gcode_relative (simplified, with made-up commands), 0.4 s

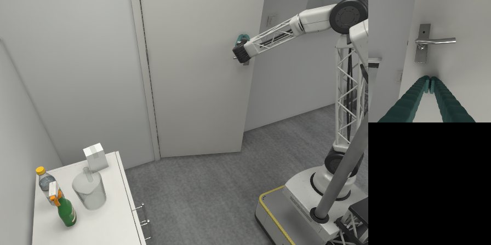R 964 65 1147, 81 -56 -18, 57 82 0, 0. Camera -464 1076 1789, 73 -28 -63, -38 -92 -3

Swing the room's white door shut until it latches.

G91 G1 X65.3 Y-19.9 Z-0.8 A0.1 B-0.4 C6.9 S0.0
